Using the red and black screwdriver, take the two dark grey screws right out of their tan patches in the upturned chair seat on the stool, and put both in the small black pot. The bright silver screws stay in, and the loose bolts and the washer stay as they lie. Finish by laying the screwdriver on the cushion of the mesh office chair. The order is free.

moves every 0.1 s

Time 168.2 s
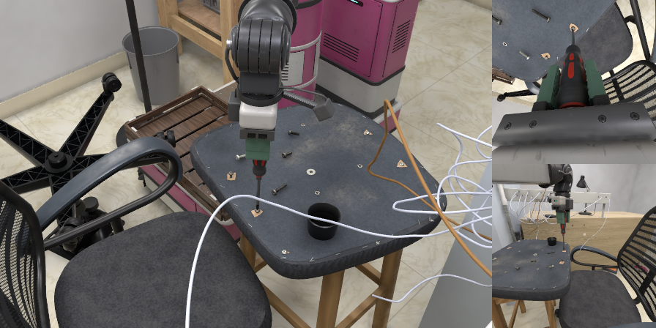C543 R500646411499600500501500400030e502600436

R501506501500438499500
R500506501500438499500
R500506501500437499500
R499506501500437499500
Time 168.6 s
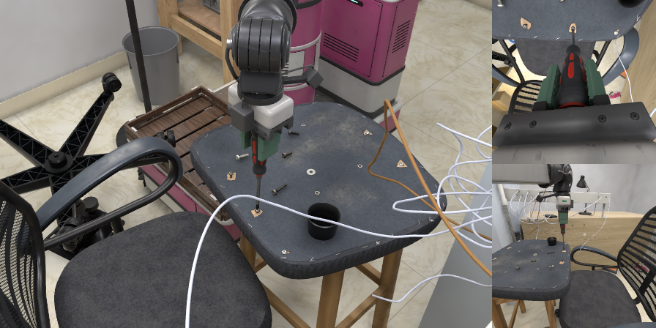C543 R500646412499600500576500435030e502600437

R500503501500457499500
R499497500500489499500
R500494500500522500500
R499493500500545500500
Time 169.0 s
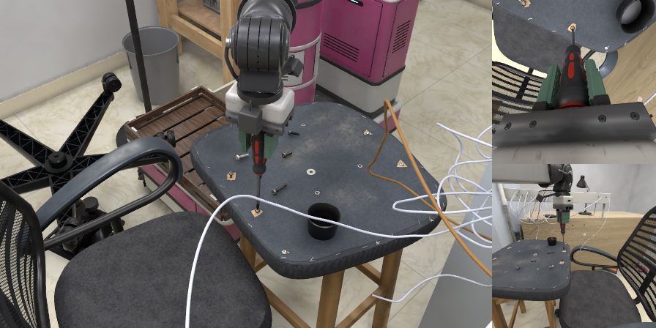C543 R500646412500600500592500460030e502600437

R499495500500557500500
R499497500500560500500
R499498500500561500500
R499498500500561500500
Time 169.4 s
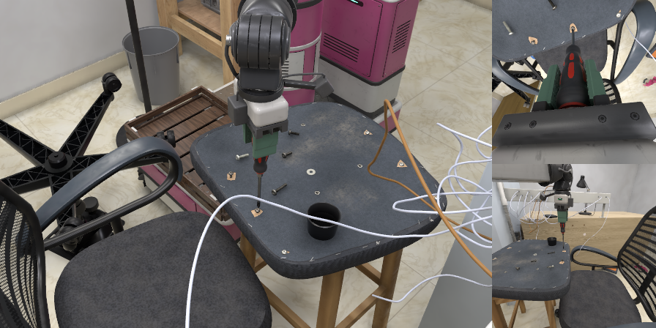C543 R500645411500600500537500407030e502599436

R498498500500561500500
R498498500500561500500
R498498500500561500500
R499498501500561500500
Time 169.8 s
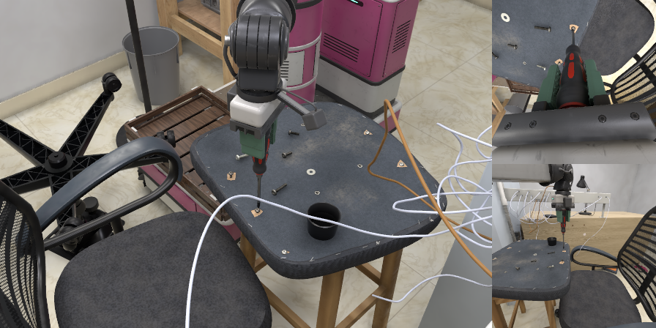C543 R500645411500600500455500411030e502599436

R499498501500561500500
R499498501500561500500
R499498501499561500500
R499498501499561500500
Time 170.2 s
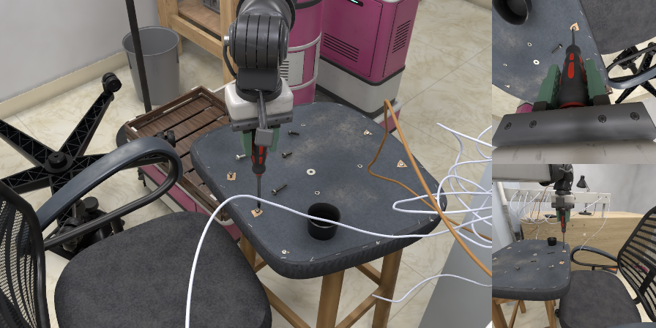C543 R500644411500600500401500486030e501599436

R499499501500561500500
R499499501500561500500
R499498501500561500500
R499498501500561500500
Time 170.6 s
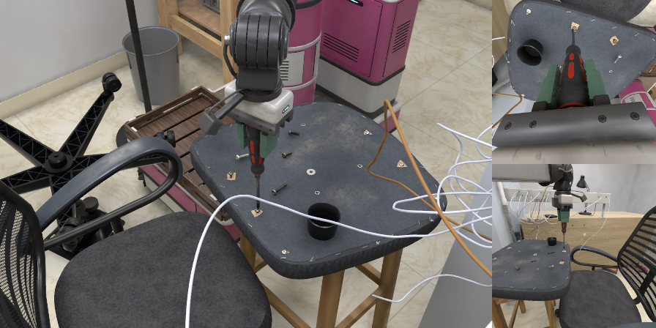C543 R500645412500600500424500565030e502599437

R499498501500561500500
R500499502500561500500
R500498502499561500500
R500498501499561500500
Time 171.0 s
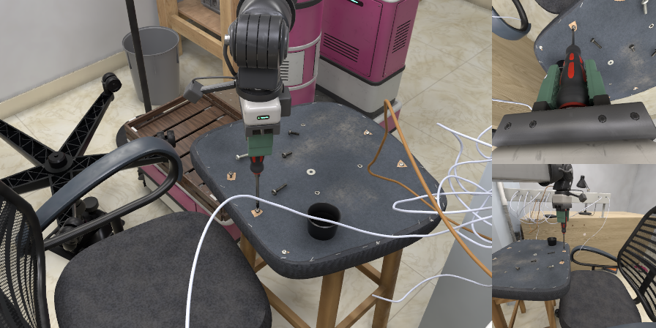C543 R500645412500600500488500599030e502599437

R500498500500561500500
R500498500500561500500
R500498501500561500500
R500498501499561500500
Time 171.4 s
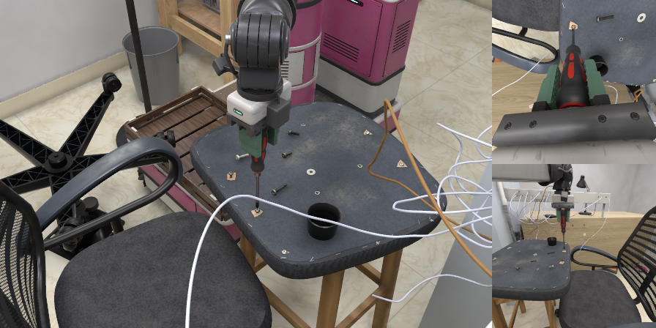C543 R500644412500600500574500567030e502599437

R500499500500561500500
R499499500500552500500
R499498500500530500500
hold
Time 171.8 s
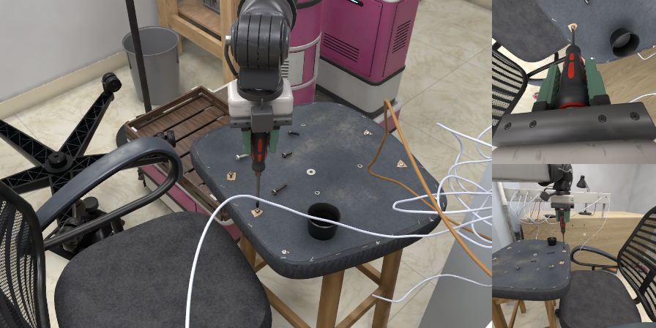C543 R500645412500600500600500505030e502599437

R499498500500502500500
hold
hold
R500500501
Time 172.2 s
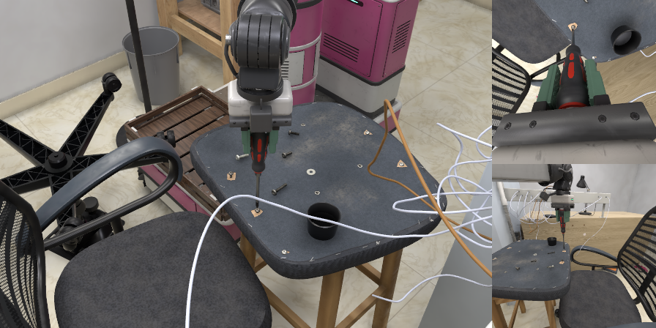C543 R500645412500600500600500503030e502599437

R500501502
R500503502
R499504501500498500500
R499505500500491500500
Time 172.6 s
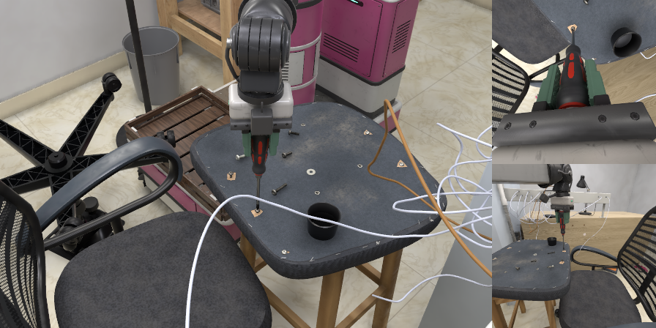C543 R500646412500600500600500505030e502600437

R499506501500481500500
R499506501500463500500
R499506501500448500500
R498506500500440500500
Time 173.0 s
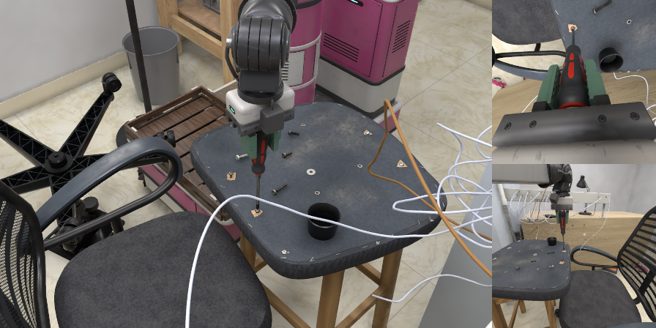C543 R500646412500600500583500556030e502600437

R498506500500438500500
R498506500500437500500
R499506500500437500500
R499506499500437500500
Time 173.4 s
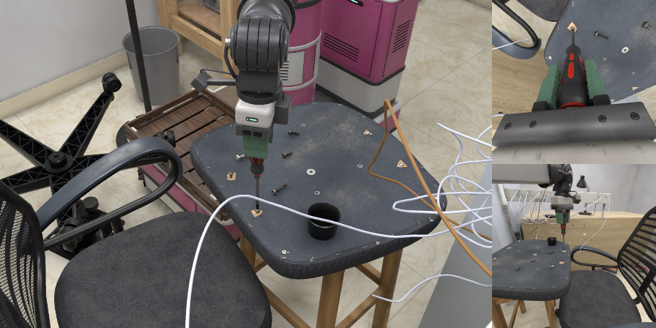C543 R500646412500600501523500597030e502600437

R499506499499437499500
R499506499499437499500
R499506499499437499500
R500506498499437499500
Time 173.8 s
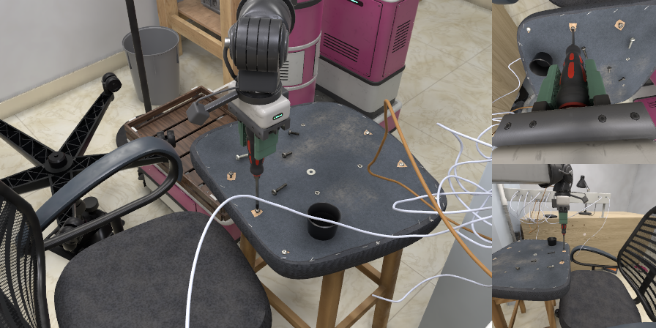C543 R499646412499600501434499575030e502600437

R500506498499437499500
R500506499499437499500
R501506499499438499500
R501506499499438499500
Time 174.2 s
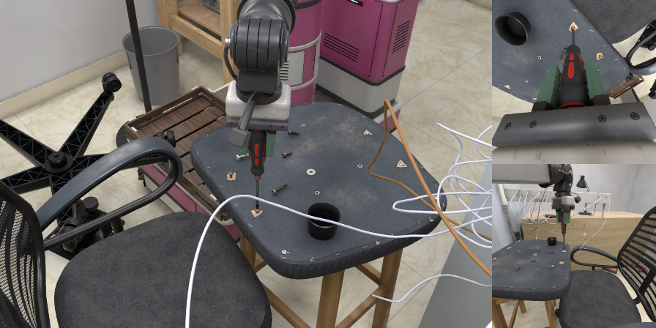C543 R499646412499600500400499500030e502600437

R501506499500437498500
R501506499500437498500
R501506499500437498500
R501506500500437498500
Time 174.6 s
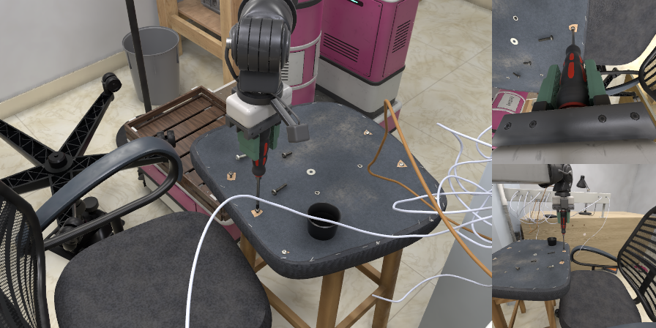C543 R500646411499600500434499425030e502600436

R501506500500437498500
R501506501500437498500
R501506501500437499500
R501506501500437499500
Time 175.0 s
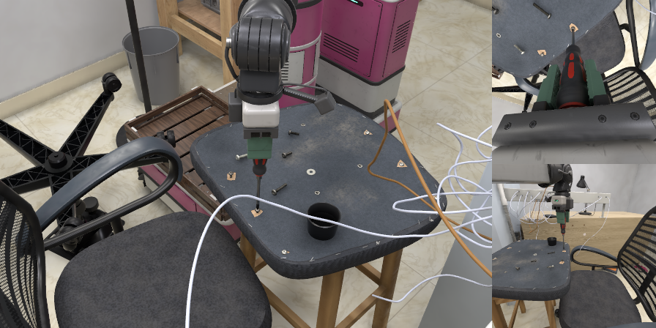C543 R500646412499600499514500401030e502600437

R501506501501437499500
R500506501501438499500
R500506501501438499500
R500506501501438499500
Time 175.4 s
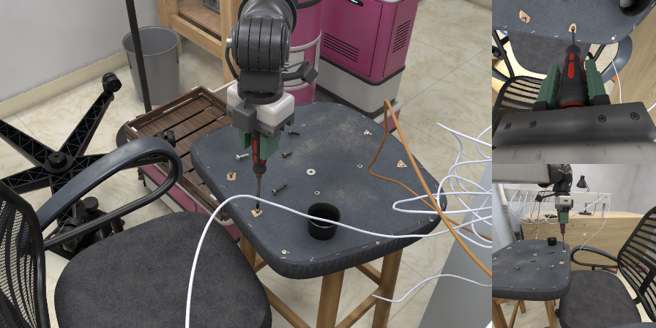C543 R500646412500600500583500445030e502600437

R500502501500460499500
R499496501500492499500
R499494501500525499500
R499493500500546500500
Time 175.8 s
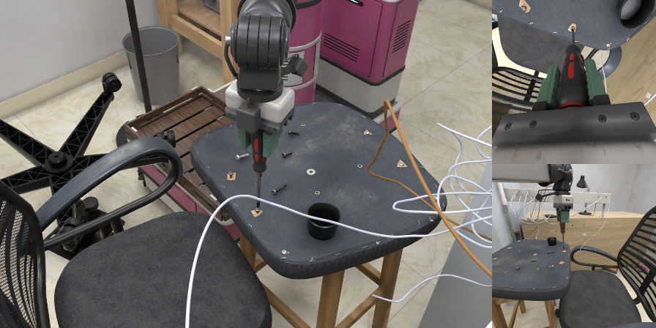C543 R500645412500600500583500445030e502599437

R499495500500557500500
R499497500500560500500
R499498500500561500500
R499498500500561500500
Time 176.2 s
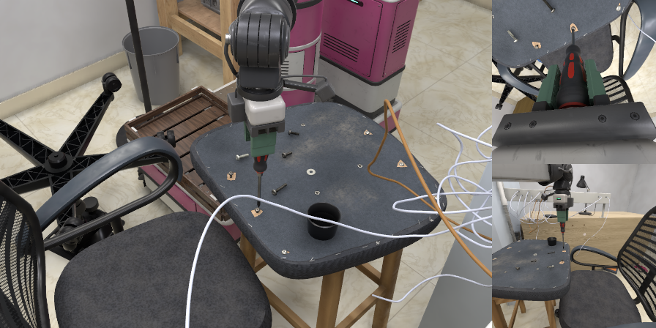C543 R500644412500600500525500403030e502599437

R499498500500561500500
R499498500500561500500
R499498500500561500500
R498498500500561500500
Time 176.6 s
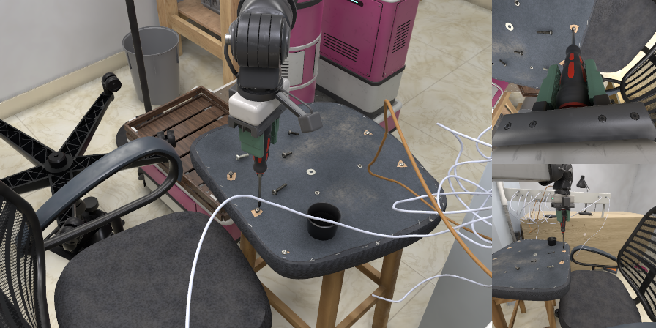C543 R500644411500600500436500424030e502598436

R498499501500561500500
R498499501500561500500
R499498501500561500500
R499498501500561500500
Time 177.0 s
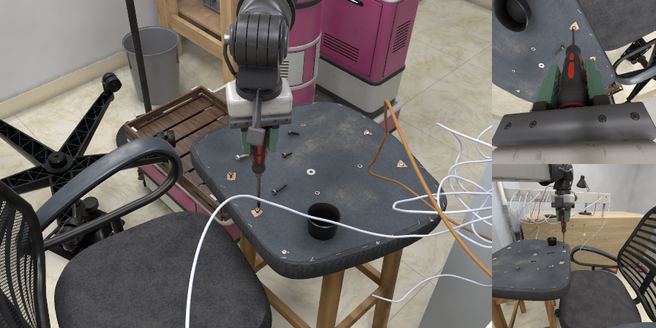C543 R500644411500600500400500498030e501599436

R499498501500561500500
R499498502499561500500
R499498501499561500500
R500498501500561500500
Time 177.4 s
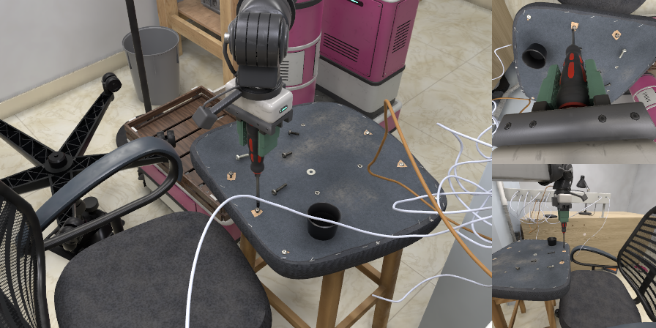C543 R500644412500600500433500574030e501598437

R500499501500561500500
R500499502500561500500
R499498501499561500500
R499498501500561500500
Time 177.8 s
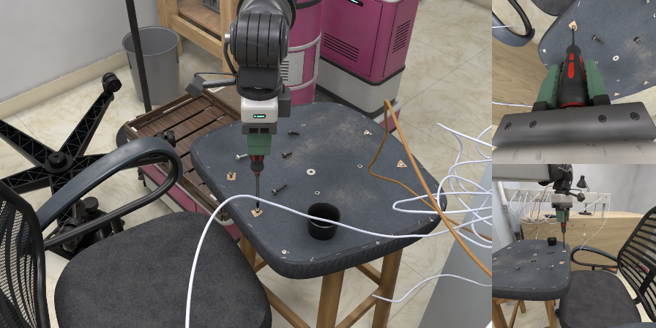C543 R500644412500600500511500599030e502599437

R500498501500561500500
R500498501500561500500
R500498500499561500500
R500498500499561500500
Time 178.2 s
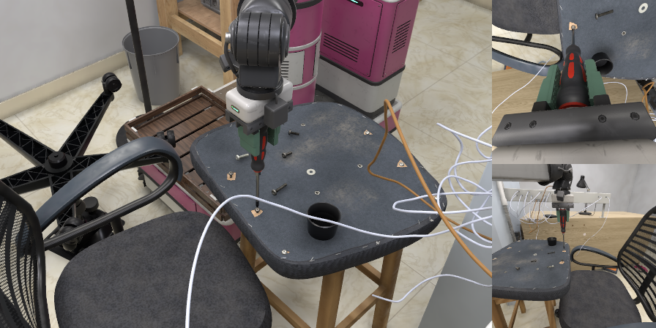C543 R500644412500600500582500557030e502598437

R500499500500561500500
R500498500500551500500
R499498500500528500500
R499498501500509500500
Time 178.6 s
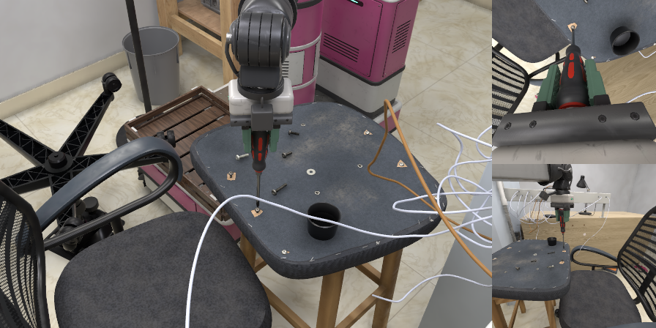C543 R500644412500600500600500504030e502598437

hold
hold
R499500500
R499501500
R499503500
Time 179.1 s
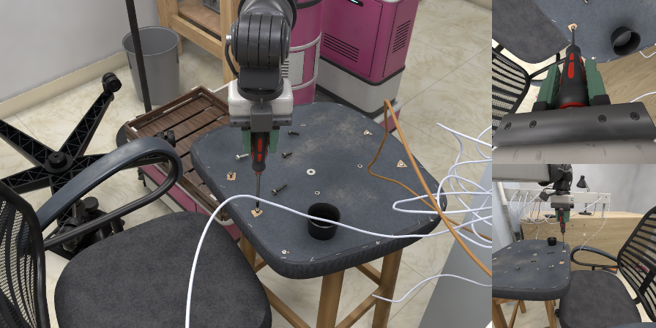C543 R500645412500600500600500504030e502599437

R500504500500499500500
R500505501500492500500
R499506501500481499500
R499506501500463499500
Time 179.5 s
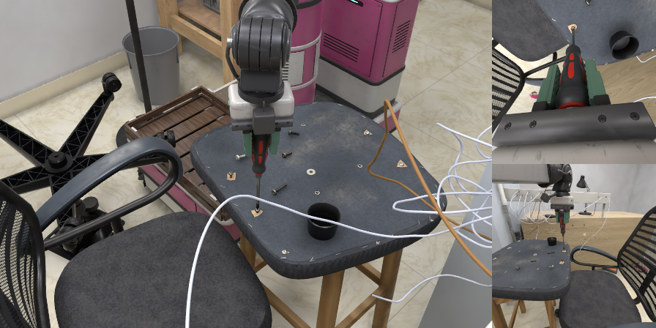C543 R500646412500600500599500515030e502600437

R499506501500448500500
R499506501500439500500
R498506500500438500500
R498506500500437500500
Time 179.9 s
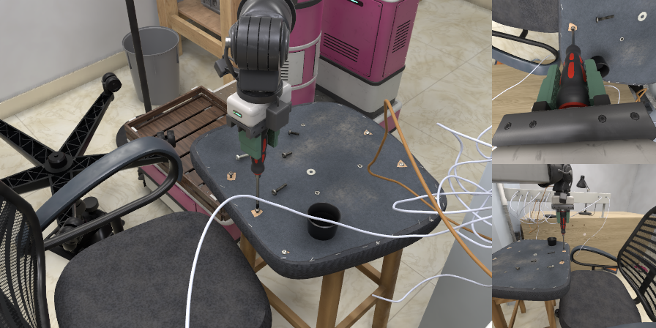C543 R500646412500600500561500579030e502600437

R499506499500437500500
R499506499499437500500
R499506499499438500500
R499506499499437499500
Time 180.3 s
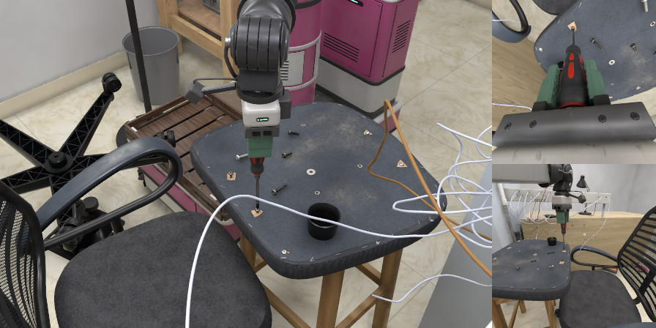C543 R500646412500600501481499598030e502600437

R499506499499437499500
R499506499499437499500
R500506498499437499500
R500506498499437499500
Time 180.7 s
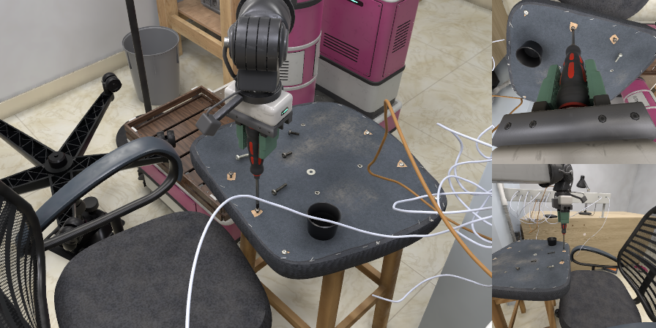C543 R499646412500600501414499550030e501600436

R501506498499437499500
R501506499499438499500
R501506499499438499500
R501506499499437498500
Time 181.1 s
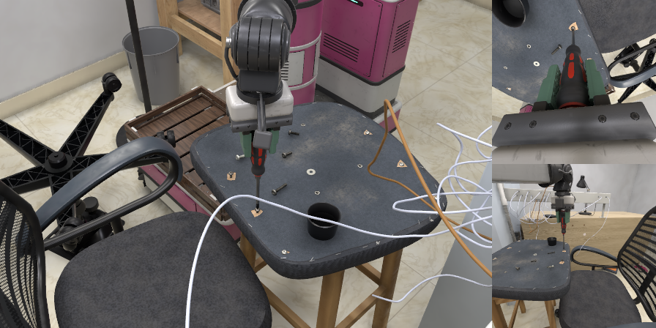C543 R500646412499600501405499469030e502600436

R501506499500437498500
R501506499500437498500
R501506500500437498500
R501506501500437498500
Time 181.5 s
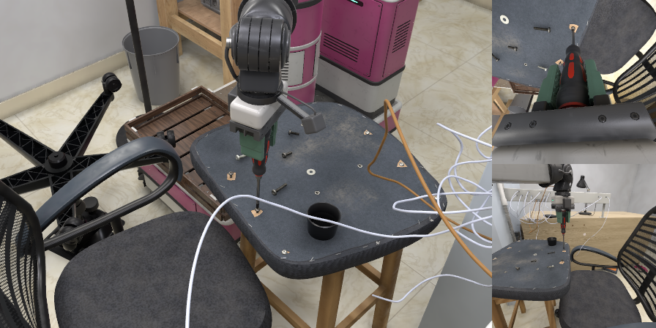C543 R500646411499600500461500408030e502600436

R501506501500437498500
R501506501500437498500
R501506501500437499500
R501506501500437499500
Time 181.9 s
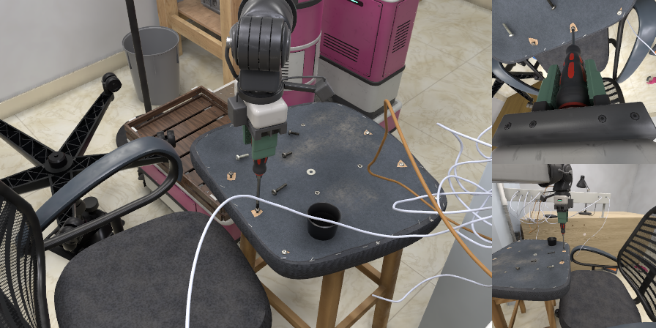C543 R500645411499600500534500406030e502600437

R500506501501438499500
R500506501501439499500
R499502501500460499500
R499496501500492499500
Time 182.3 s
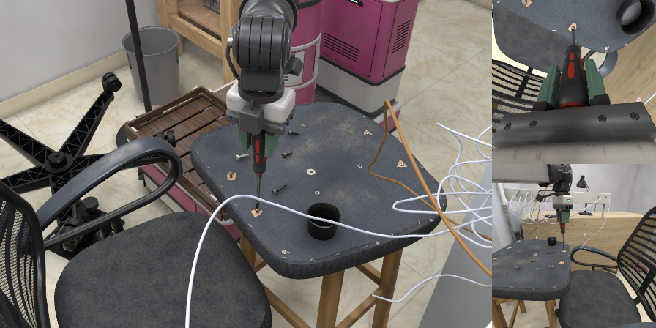C543 R500645412499600500592501461030e502600437

R499494500500525499500
R500493500500546500500
R499495500500557500500
R499497500500560500500
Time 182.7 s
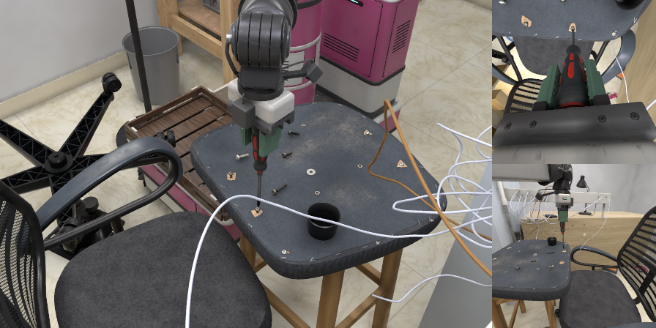C543 R500644412500600500563500422030e502598437

R499498500500561500500
R499498500500561500500
R498498500500561500500
R498498500500561500500
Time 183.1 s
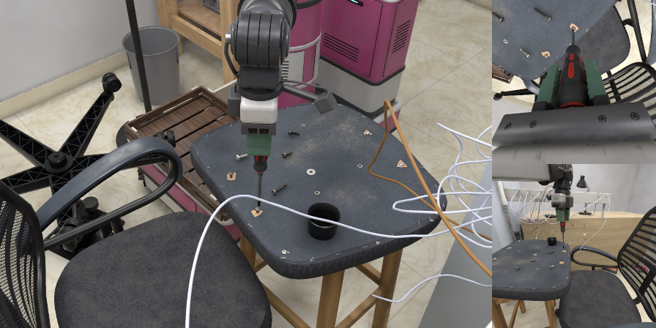C543 R500644411500600500483500401030e502598436

R499498500500561500500
R499498501500561500500
R499499501500561500500
R498499501500561500500
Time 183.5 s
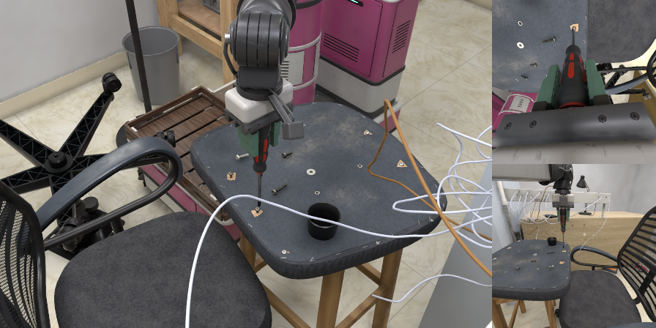C543 R500644411500600500415500448030e502598436

R498498501500561500500
R499498501500561500500
R499498501500561500500
R499498501500561500500
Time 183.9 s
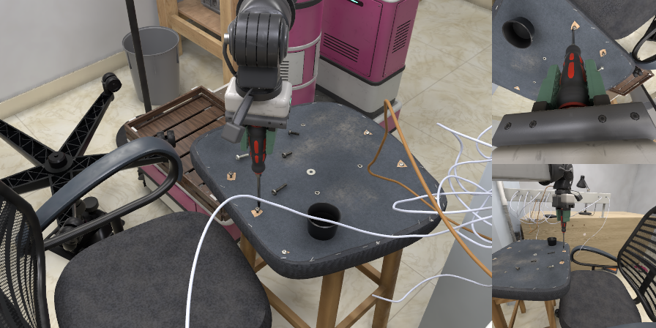C543 R500644411500600500404500530030e501598436

R499498502499561500500
R500498502499561500500
R500499501500561500500
R500498501500561500500
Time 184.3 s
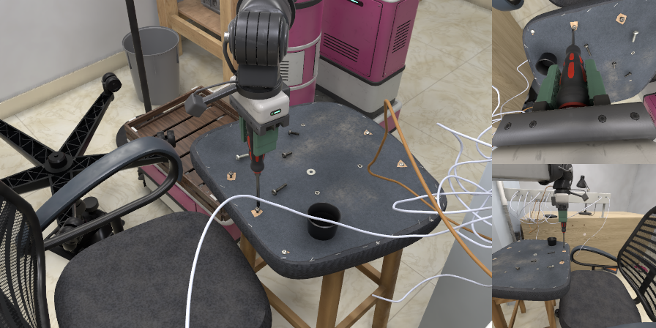C543 R500644412500600500459500591030e501598437

R500498501500561500500
R500498501500561500500
R499499500500561500500
R499499500500561500500
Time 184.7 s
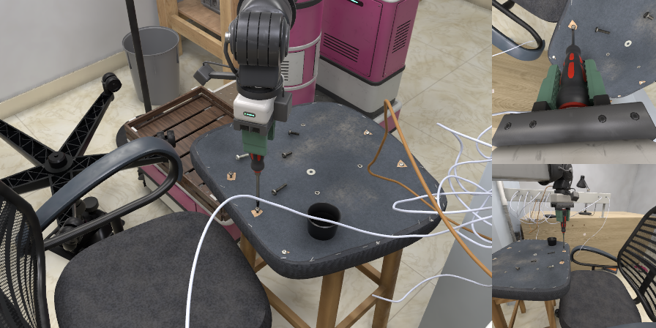C543 R500644412500600500532500595030e502598437

R500498501500561500500
R500498501500561500500
R500498500500561500500
R500498500499551500500
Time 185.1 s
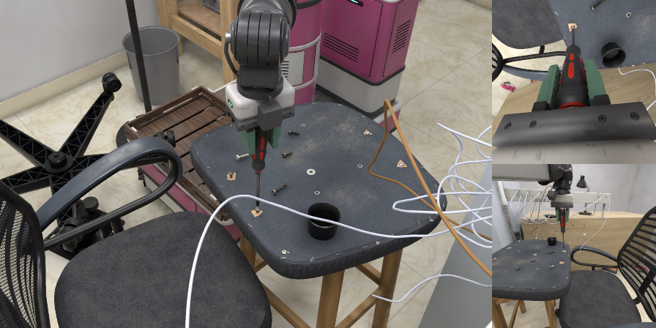C543 R500644412500600500592500538030e502598437

R500498500500528500500
R499498501500509500500
hold
hold
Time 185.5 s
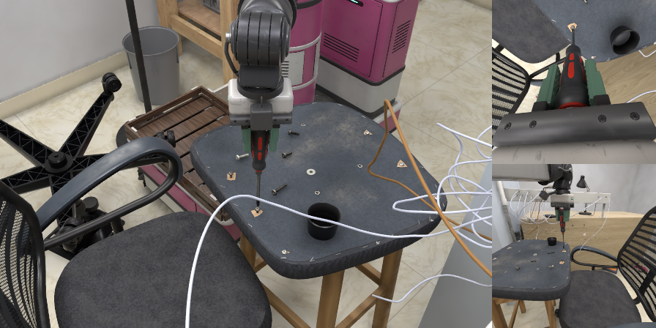C543 R500644412500600500600500504030e502598437

R499500500
R499501500
R499503500
R499504501500499500500
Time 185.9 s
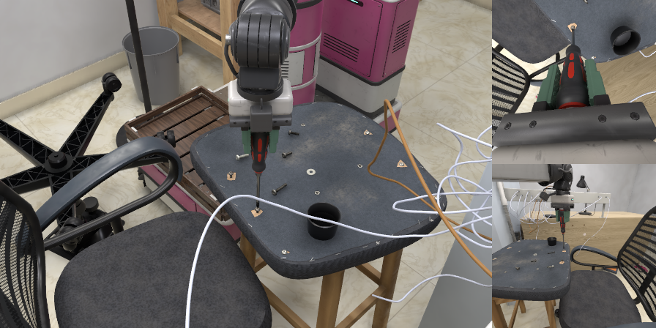C543 R500645412500600500600500504030e502599437

R499506501500492500500
R499506501500481500500
R499506500500463500500
R499506500500448500500
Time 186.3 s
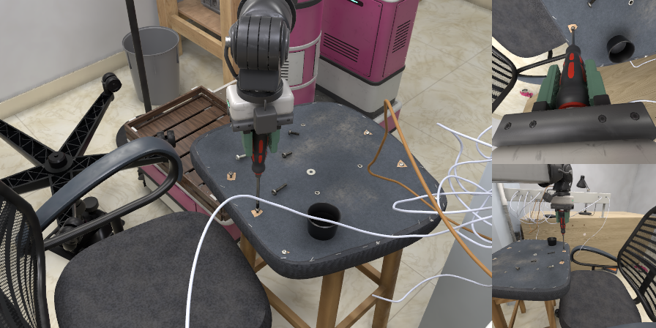C543 R500645412500600500598500521030e502600437

R498506500500439500500
R498506500500437500500
R498506500499437500500
R499506500499438500500
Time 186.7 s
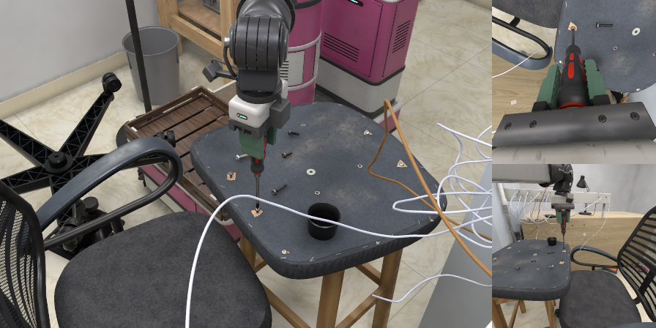C543 R500645412500600501543499590030e501600437

R499506500499438500500
R499506499499437500500
R499506499499437500500
R499506498499437500500
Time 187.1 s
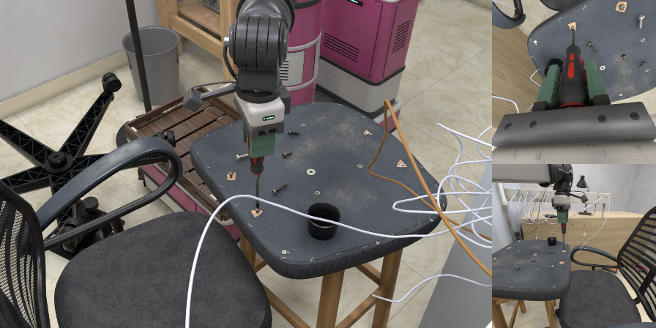C543 R499645412500600501461499592030e501600437

R499506498499437499500
R499506498499437499500
R500506499499437499500
R500506499499437499500
